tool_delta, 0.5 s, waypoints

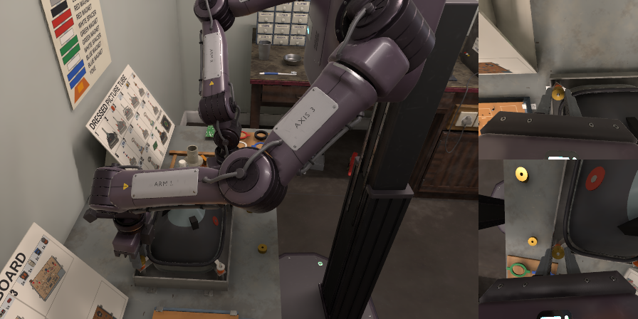R -19 745 800, 0 100 1, -97 0 -23, 24. L -226 746 561, 0 100 1, 16 -1 99, 24. Base. Camera 834, 1 61 79, 100 -2 0

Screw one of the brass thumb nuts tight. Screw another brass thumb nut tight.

R501501500500501617490 L500501499500499618490 B500500500
